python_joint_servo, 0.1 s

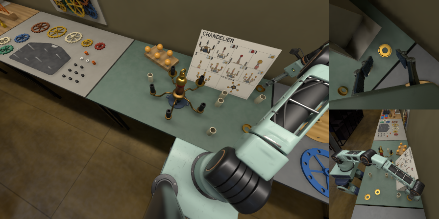R joints 20 66 -11 45 21 69 -86, 680 -235 89, 10 15 -98, 81 -59 -1, 82. Torso joints 368. Base. Camera -24 161 683, 40 18 -90, 42 -91 0
arm.servo_j([0.349, 1.158, -0.185, 0.786, 0.373, 1.200, -1.493])
arm.gripper.move(0.082)
torso.move(0.368)
base.move(0.000, 0.000, 0.000)

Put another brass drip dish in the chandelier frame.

arm.servo_j([0.347, 1.157, -0.184, 0.796, 0.374, 1.187, -1.493])
